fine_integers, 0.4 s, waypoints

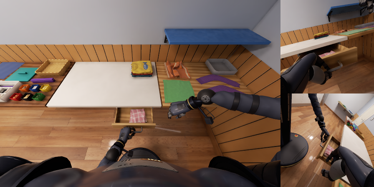R 349 -207 912, 0 -5 -100, -2 100 -5, 14, tips 15 26 124, 15 68 126, 6 43 74, -10 40 66, -22 39 59. L 313 46 731, 32 -48 -82, -93 0 -37, 0, tips 15 -36 124, 17 -55 125, 7 -45 62, -10 -42 56, -22 -42 51. Base. Head 0 53. Camera 124 0 1461, 60 0 -80, 0 -100 0
34895,-20680,91193,-277,31390,-761,1449,1497,2597,12442,1479,6764,12584,629,4329,7403,-995,4006,6585,-2158,3875,5909,31341,4571,73123,19582,-21584,9186,0,1526,-3603,12436,1674,-5509,12517,676,-4492,6242,-1015,-4242,5598,-2201,-4190,5068,0,0,0,-16,9306

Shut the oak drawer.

34907,-20679,91199,-277,31392,-763,1434,1474,2571,12405,1458,6721,12579,614,4336,7393,-1004,4021,6643,-2092,3860,5868,41048,4589,73418,19538,-21549,9375,0,1811,-6387,11141,2093,-2968,11239,670,-4458,6315,-1064,-4194,5655,-2146,-4148,5094,-3,3,0,-16,9306
